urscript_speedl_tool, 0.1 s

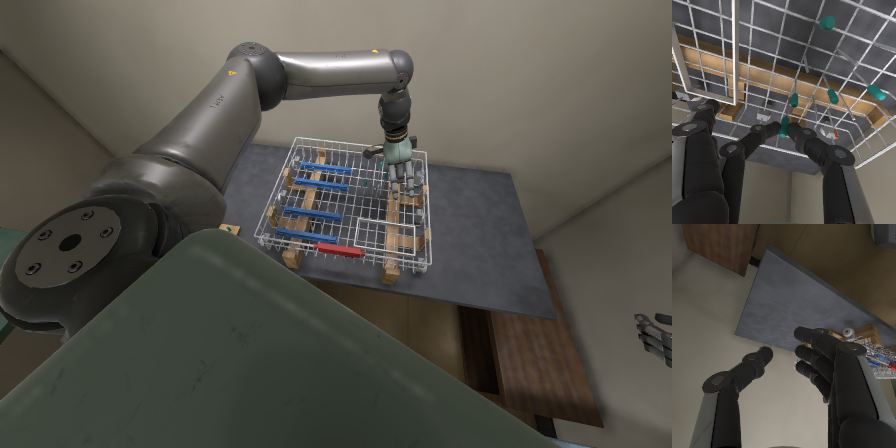R 614 467 61, -13 77 63, -91 16 -38, 25, tips 0 -22 145, 23 20 147, 0 21 146, -23 20 147. L 199 531 512, 26 96 -7, -2 8 100, 4, tips 0 12 145, 23 -78 145, 0 -10 146, -23 -87 141. Base. Camera 733, 0 85 53, 100 0 0

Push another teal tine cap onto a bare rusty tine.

speedl(in_tool([0.000, 0.000, 0.000, 0.00, 0.00, 0.00]), a=5) # right
rq_move(204) # right
set_thumb([0.000, 0.000, 0.000]) # right
set_index([0.000, 0.000, 0.000]) # right
set_middle([0.000, 0.000, 0.000]) # right
set_ring([0.000, 0.000, 0.000]) # right
speedl(in_tool([-0.087, -0.001, 0.072, 0.08, -0.01, -0.08]), a=5) # left
rq_move(255) # left
set_thumb([0.000, 0.000, 0.000]) # left
set_index([0.000, 0.000, 0.000]) # left
set_middle([0.000, 0.000, 0.000]) # left
set_ring([0.000, 0.000, 0.000]) # left
set_base([0.000, 0.000, 0.00])
